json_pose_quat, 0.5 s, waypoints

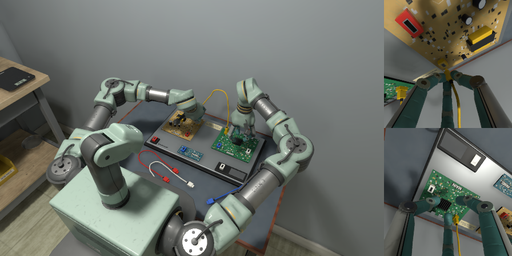R 562 -152 976, 0 0 -100, 1 100 0, 36, tips 0 -26 147, 22 13 147, -23 13 147. L 637 75 930, 56 1 -83, 1 100 2, 5, tips 0 14 148, 5 -6 147, -7 -6 147. Base. Camera -172 -312 1744, 63 33 -71, 47 -88 1
{"right": {"position": [0.562, -0.152, 0.976], "rotation": [0.000, 0.004, 1.000, -0.002], "gripper": 0.036, "thumb": [0.000, -0.026, 0.147], "index": [0.022, 0.013, 0.147], "middle": [-0.023, 0.013, 0.147]}, "left": {"position": [0.637, 0.075, 0.930], "rotation": [0.291, 0.005, 0.957, 0.008], "gripper": 0.005, "thumb": [0.000, 0.014, 0.148], "index": [0.005, -0.006, 0.147], "middle": [-0.007, -0.006, 0.147]}, "base": [0.000, 0.000, 0.000]}

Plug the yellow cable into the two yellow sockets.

{"right": {"position": [0.562, -0.153, 0.976], "rotation": [0.002, 0.004, 1.000, -0.001], "thumb": [0.000, -0.026, 0.146]}, "left": {"position": [0.634, 0.072, 0.919], "rotation": [0.291, 0.017, 0.957, 0.013], "gripper": 0.028, "thumb": [0.000, -0.024, 0.120], "index": [-0.009, 0.020, 0.130], "middle": [0.005, 0.019, 0.131]}}
